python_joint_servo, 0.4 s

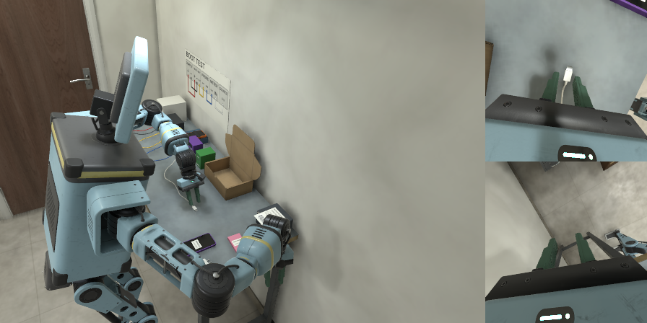R joints 97 74 -87 102 75 -95 134, 422 -501 966, -7 -26 -96, -96 27 0, 36. L joints 103 33 -109 116 77 -52 0, 387 53 891, 3 -34 -94, -100 -9 0, 28. Torso joints 477. Base. Camera -75 -969 1907, 47 67 -57, 85 -52 7
right.servo_j([1.693, 1.300, -1.514, 1.787, 1.306, -1.660, 2.332])
right.gripper.move(0.036)
left.servo_j([1.795, 0.582, -1.911, 2.025, 1.343, -0.909, 0.008])
left.gripper.move(0.028)
torso.move(0.477)
base.move(0.000, 0.000, 0.000)

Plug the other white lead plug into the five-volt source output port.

left.servo_j([1.791, 0.582, -1.911, 2.023, 1.336, -0.904, 0.008])
